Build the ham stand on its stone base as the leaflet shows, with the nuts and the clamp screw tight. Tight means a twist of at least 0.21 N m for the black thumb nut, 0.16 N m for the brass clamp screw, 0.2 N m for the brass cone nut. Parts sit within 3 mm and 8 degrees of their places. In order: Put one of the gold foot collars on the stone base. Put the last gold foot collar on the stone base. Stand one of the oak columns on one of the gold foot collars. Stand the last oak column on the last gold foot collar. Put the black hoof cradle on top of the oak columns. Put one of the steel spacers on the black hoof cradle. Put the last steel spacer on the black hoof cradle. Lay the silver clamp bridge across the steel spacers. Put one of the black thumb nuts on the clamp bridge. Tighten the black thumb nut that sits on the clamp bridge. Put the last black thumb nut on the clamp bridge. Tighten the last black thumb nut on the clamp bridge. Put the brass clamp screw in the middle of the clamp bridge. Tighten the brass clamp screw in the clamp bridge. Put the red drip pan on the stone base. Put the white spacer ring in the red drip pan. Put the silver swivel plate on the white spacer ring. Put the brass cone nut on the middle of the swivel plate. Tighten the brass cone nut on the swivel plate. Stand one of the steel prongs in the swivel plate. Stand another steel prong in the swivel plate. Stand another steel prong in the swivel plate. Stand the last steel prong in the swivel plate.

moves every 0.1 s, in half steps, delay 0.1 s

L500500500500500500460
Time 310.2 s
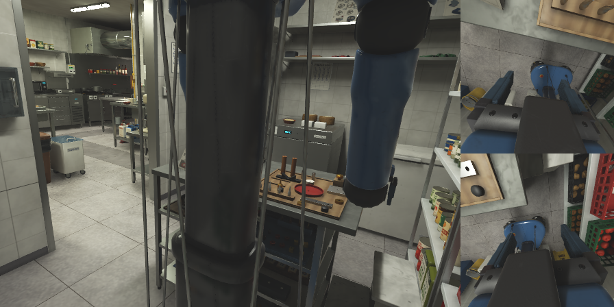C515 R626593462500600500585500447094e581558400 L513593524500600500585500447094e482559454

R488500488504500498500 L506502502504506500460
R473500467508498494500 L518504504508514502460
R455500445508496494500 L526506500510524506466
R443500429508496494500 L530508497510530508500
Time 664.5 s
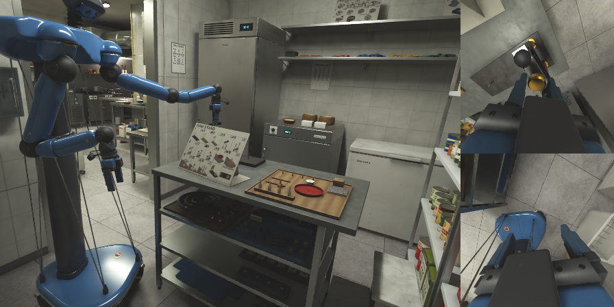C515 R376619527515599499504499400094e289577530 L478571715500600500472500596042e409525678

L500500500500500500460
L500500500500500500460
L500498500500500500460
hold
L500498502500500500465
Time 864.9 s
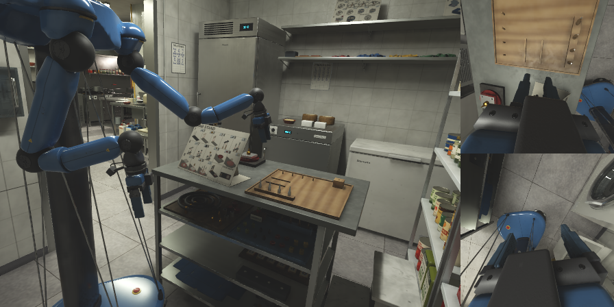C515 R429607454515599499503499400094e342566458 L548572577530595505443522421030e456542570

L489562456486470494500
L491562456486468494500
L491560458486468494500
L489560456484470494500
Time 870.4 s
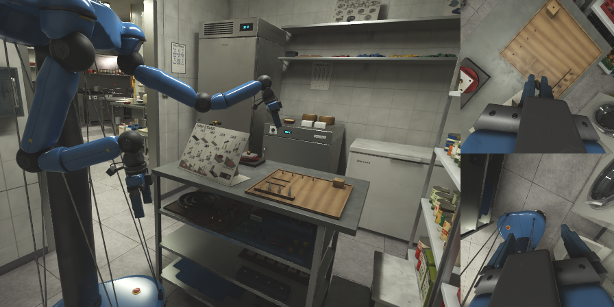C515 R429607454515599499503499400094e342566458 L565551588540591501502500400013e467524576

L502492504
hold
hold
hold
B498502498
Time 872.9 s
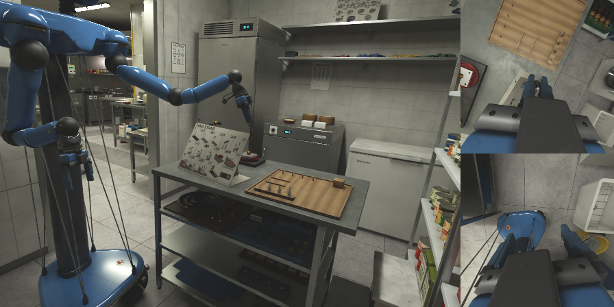C515 R349607503514599494468499405094e271566534 L525547582538591487467500406013e430522603

B470525477
B474522480
B477519483
B481515486
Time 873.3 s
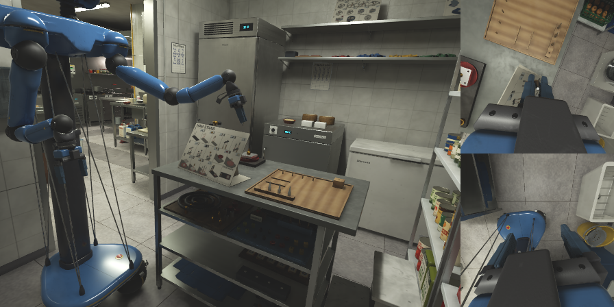C515 R337607515513599493462499408094e260566552 L517548583537591484461500408013e424522610

B486511489
B490508492
B495504496
B498503499
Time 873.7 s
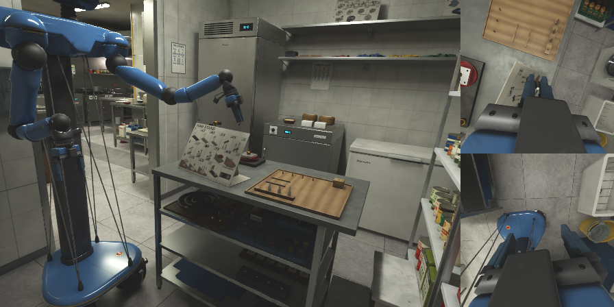C515 R331607521513599493459499409094e255566561 L514548582537591483458500409013e421522614

B499506499
B498511497
B498517495
B497524494
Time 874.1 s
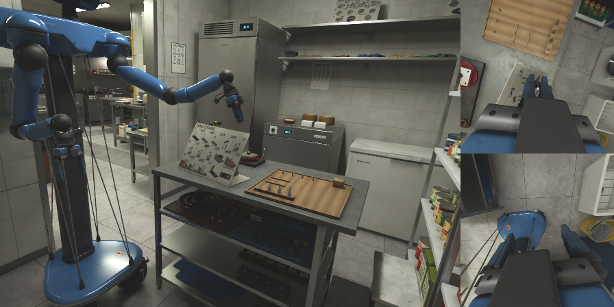C515 R332608523513599493458499409094e256566564 L515548583537592483458501409013e422522616

B495529492
B494534491
B494539490
B494543489
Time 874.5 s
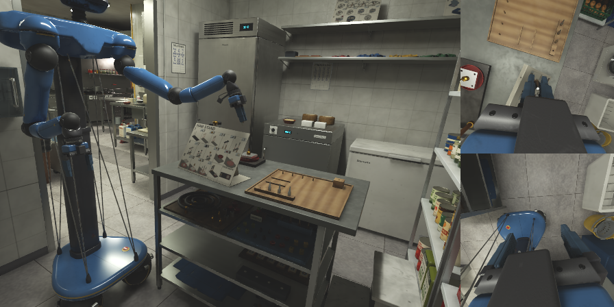C515 R335607536513599493456499410094e259566577 L519548592536591482455500411013e426522624

B493545488
B493549487
B493552486
B492553486
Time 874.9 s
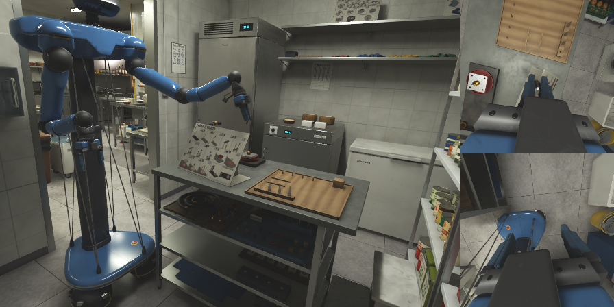C515 R340607554513599492453499412094e266566598 L526548602536591481452500412013e434522639

B492554486
B492554486
B492554485
B492552486
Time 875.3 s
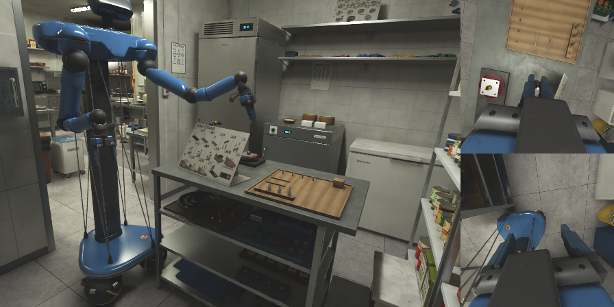C515 R346607575512599491449499414094e274566622 L535548616535591479448500415013e444522655

B493551486
B493549487
B493545488
B494541489
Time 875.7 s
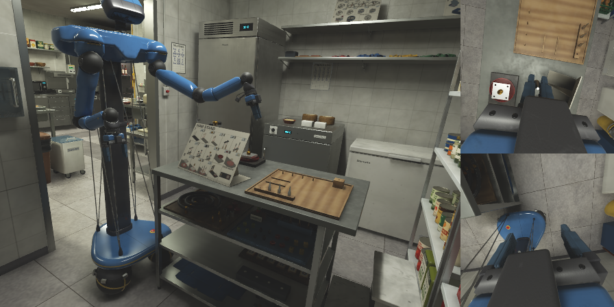C515 R353607594512599491445499416094e283566644 L543548627534591478445500417013e454522670

B495537490
B495533491
B496528493
B497522494
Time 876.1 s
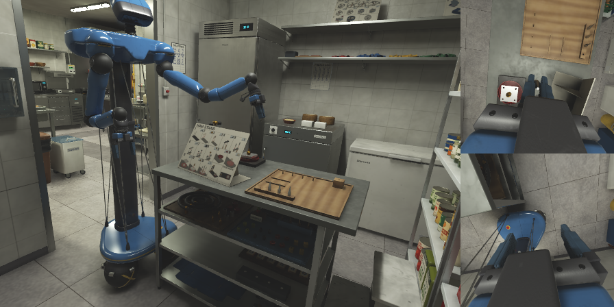C515 R358607607511599491443499418094e290566660 L549548634533591477442500418013e462522681

B497516496
B498510497
hold
hold
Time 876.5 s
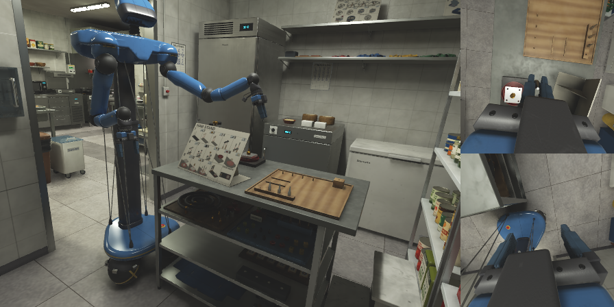C515 R361607613511599490442499419094e294566668 L552548638533591476441500419013e466522686

hold
L498498498
hold
hold
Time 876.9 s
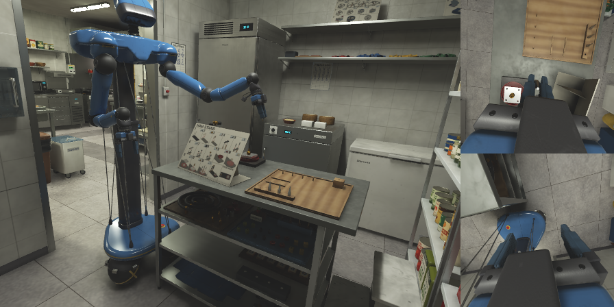C515 R360607612511599491442499419094e294566668 L551548636533591477441501419013e466522686

hold
hold
hold
hold
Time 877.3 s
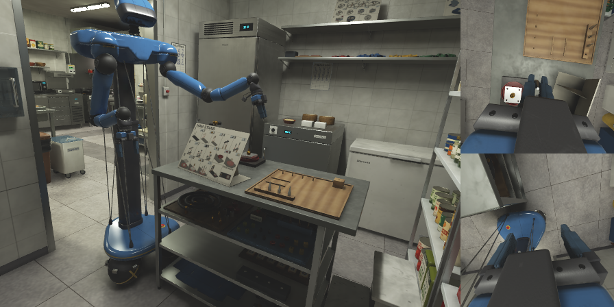C515 R361607612511599491442499419094e294566668 L552548637533591476441500419013e466522686

hold
hold
hold
hold
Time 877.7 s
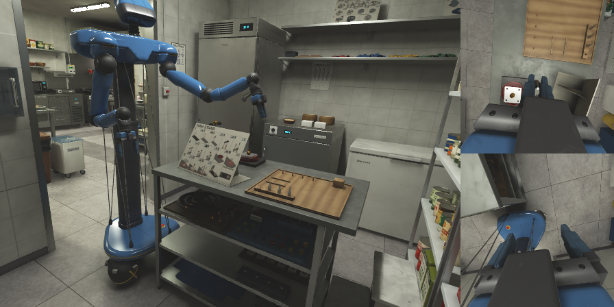C515 R361607612511599491442499419094e294566668 L552548637533591476441500419013e466522686

hold
hold
L498498502
hold
hold
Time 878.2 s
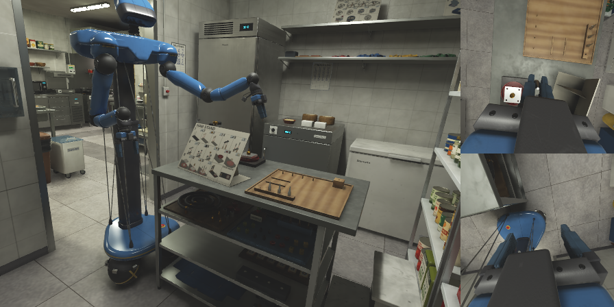C515 R361607612511599491442499419094e294566668 L552548637533591476441500419013e466522686

hold
L500514512500490502500
L500530524500480502500
L499546536500472504500
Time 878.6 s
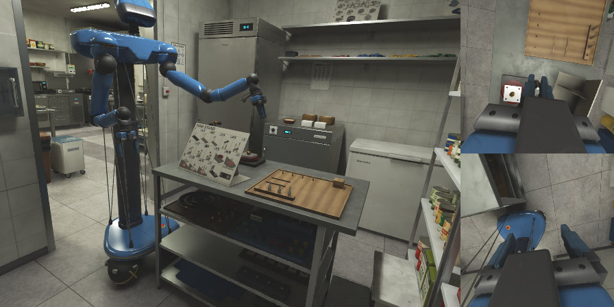C515 R361607612511599491442499419094e294566668 L551550639533592478445500416013e466523687

L501552544500468504500
L501556548502466504500
L499558548502464504500
L497560546502464502500
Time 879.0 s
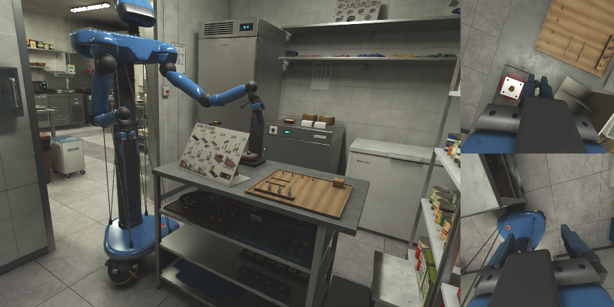C515 R361607612511599491442499419094e294566668 L552562649535593487468499405013e463530690

L497558546502464500500
L499560550500464500500
L499560550500466500500
L499562550502466500500
